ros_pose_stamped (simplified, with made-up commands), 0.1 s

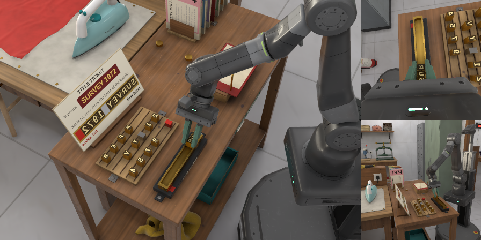R 500 9 61, 23 48 -85, 86 -51 -5, 20. Base. Camera 533 725 1124, -1 -60 -80, -100 2 -1
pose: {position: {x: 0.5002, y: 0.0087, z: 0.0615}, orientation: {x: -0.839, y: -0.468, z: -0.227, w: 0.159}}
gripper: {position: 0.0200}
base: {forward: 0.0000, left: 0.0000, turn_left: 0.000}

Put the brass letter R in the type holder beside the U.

pose: {position: {x: 0.4983, y: 0.0079, z: 0.0571}, orientation: {x: -0.836, y: -0.474, z: -0.238, w: 0.138}}
gripper: {position: 0.0122}
base: {forward: 0.0001, left: 0.0001, turn_left: 0.000}
